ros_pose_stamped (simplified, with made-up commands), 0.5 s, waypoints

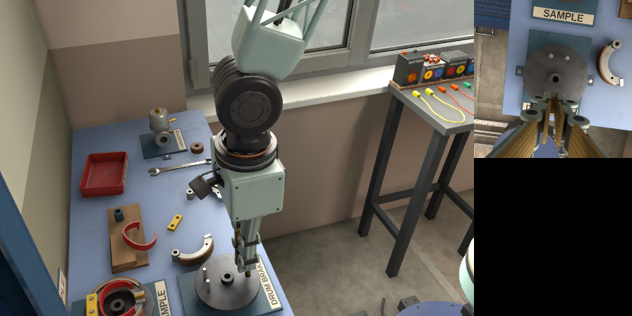R 653 -122 95, 0 0 -100, -2 -100 0, 5. Camera 805 324 694, -23 -75 -62, -95 30 -1
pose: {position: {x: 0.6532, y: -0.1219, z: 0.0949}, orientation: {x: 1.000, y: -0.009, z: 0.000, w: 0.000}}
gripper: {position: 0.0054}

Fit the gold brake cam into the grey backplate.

pose: {position: {x: 0.6531, y: -0.1220, z: 0.0817}, orientation: {x: 1.000, y: -0.009, z: 0.001, w: 0.001}}
gripper: {position: 0.0002}
